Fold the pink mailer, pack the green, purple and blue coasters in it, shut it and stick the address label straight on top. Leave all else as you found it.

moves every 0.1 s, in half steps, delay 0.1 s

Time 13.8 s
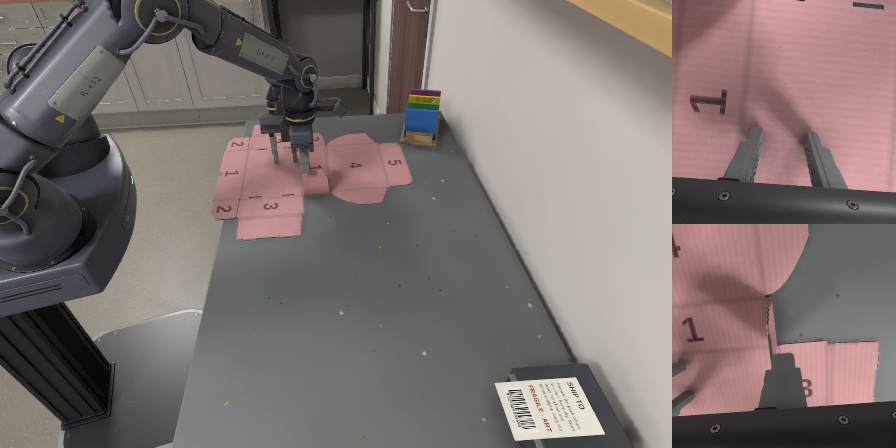C541 R475635454500600500508500400000e432531407 L459654492503594466400500492040e398549521

R381514560498504500500
R379524566498506500500
R381530568
R377532570498504500500
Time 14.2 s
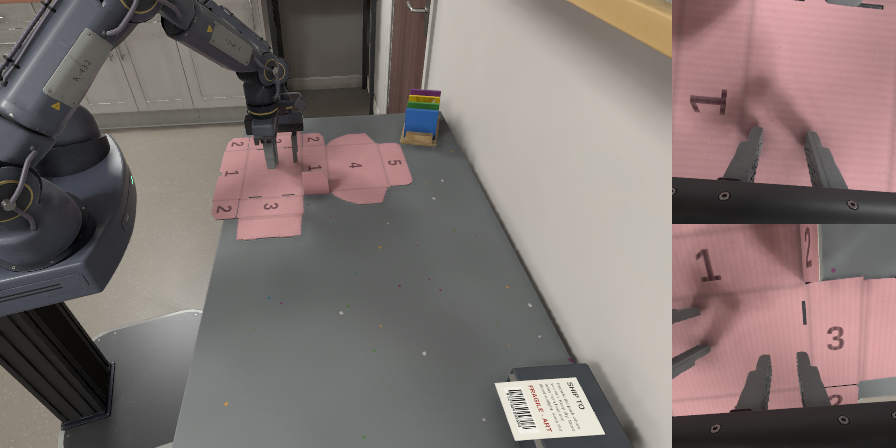C541 R453638466501600499505499400024e423528415 L459654492503594466400500492040e398549521

R377530570498506502500
R381528568500506502500
R385530567500504500500
R392532563498504500500
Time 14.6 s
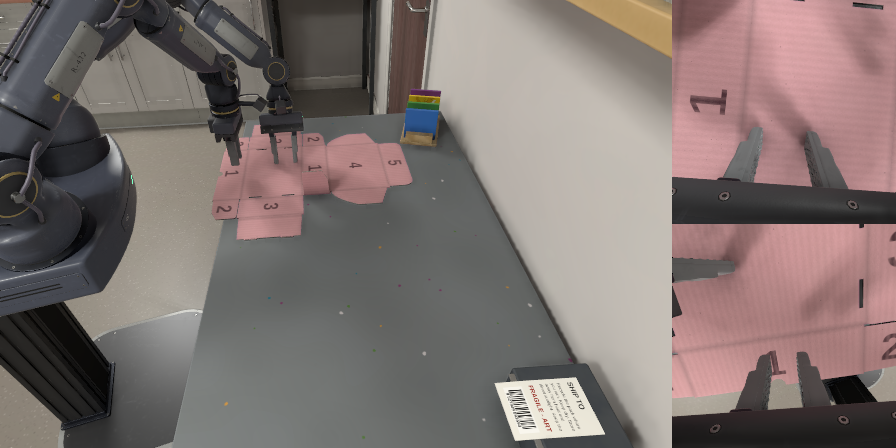C541 R427644480500600497501497400024e409530429 L459654492503594466400500492040e398549521

R420536548
R451538530500502500500
R481530512
R495522503
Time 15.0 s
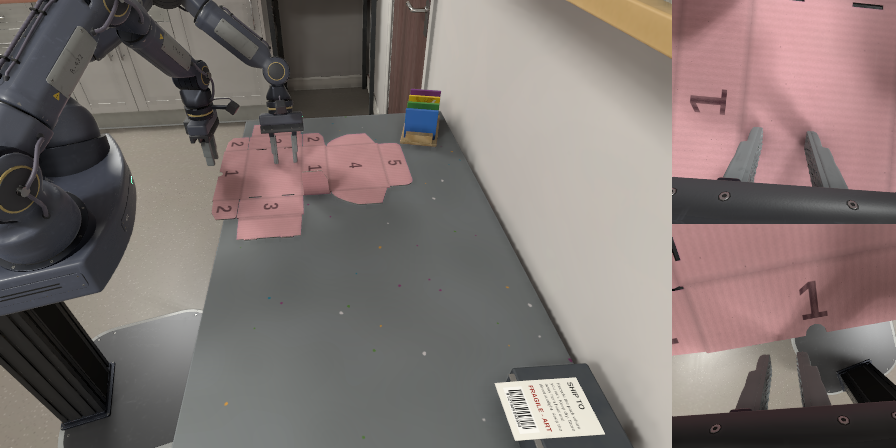C541 R410652491501600496499496400024e399537439 L459654492503594465400500492040e398549521

hold
hold
hold
hold
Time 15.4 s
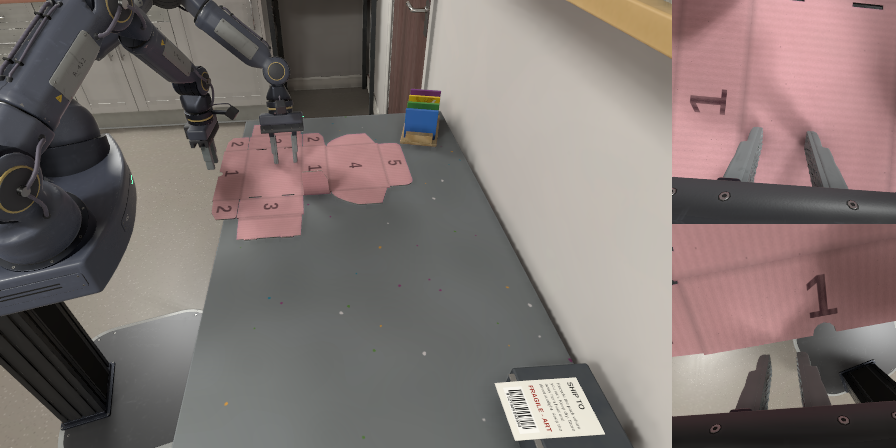C541 R409655491501600496499496400024e399539441 L459654492503594465400500492040e398549521

hold
R500500498
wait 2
R504504499 L490524498
R511508498
R516506499 L488524497
R516500499504500501500 L486524497
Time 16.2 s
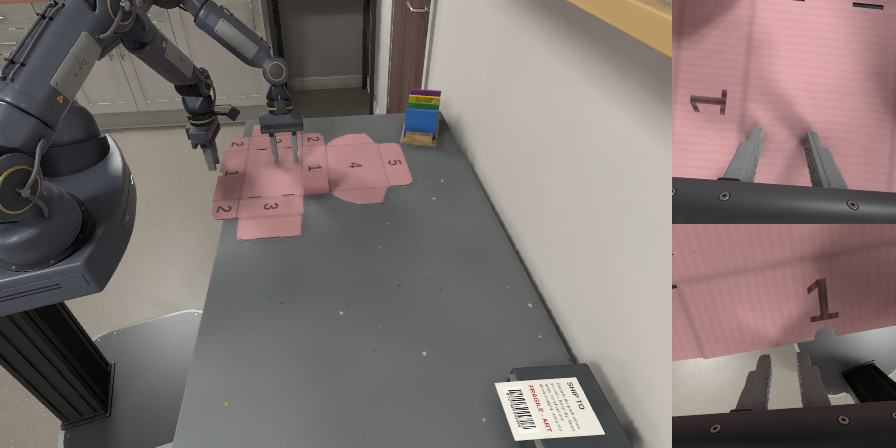C541 R411656491501600496499496400024e399540441 L459654492503594465400500492040e398549521

R513494499518498502500
R509490498531496500500
R509492496525486499500
R509496496510476494500
